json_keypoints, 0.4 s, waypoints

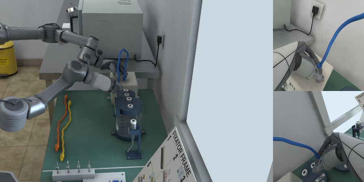R 795 125 199, 44 71 -55, 83 -56 -4, 2, tips 18 39 122, 18 65 123, 7 49 67, -11 47 60. L 802 317 146, 69 -39 -61, -47 -88 4, 2, tips 18 -39 122, 19 -64 123, 7 -49 67, -11 -46 60. Base. Camera 990 -1243 919, -7 88 -48, 99 10 4
{"right": {"points": [742.3, 39.9, 265.5, 786.4, 130.8, 199.8, 804.6, 118.6, 198.8], "thumb": [17.8, 39.1, 122.1], "index": [18.5, 65.4, 123.3], "middle": [6.8, 49.0, 67.5], "ring": [-10.8, 46.7, 60.2]}, "left": {"points": [718.9, 363.6, 219.5, 796.7, 307.2, 146.9, 806.8, 326.3, 146.0], "thumb": [17.7, -38.9, 122.3], "index": [19.2, -64.3, 123.4], "middle": [6.8, -48.9, 67.4], "ring": [-11.2, -46.3, 60.5]}, "base": [0.0, 0.0, 0.000]}

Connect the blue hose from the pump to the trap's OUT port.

{"right": {"points": [741.5, 39.6, 265.9, 786.4, 130.0, 200.1, 803.0, 118.9, 199.3], "thumb": [20.8, 50.2, 118.2], "index": [20.5, 55.6, 119.1], "middle": [6.8, 48.8, 67.2], "ring": [-10.8, 46.5, 59.7]}, "left": {"points": [719.0, 364.0, 219.5, 796.4, 306.8, 146.9, 807.4, 327.8, 146.0], "thumb": [17.5, -36.9, 122.6], "index": [18.8, -65.7, 123.7], "middle": [6.8, -48.7, 67.2]}, "base": [0.0, 0.1, 0.000]}
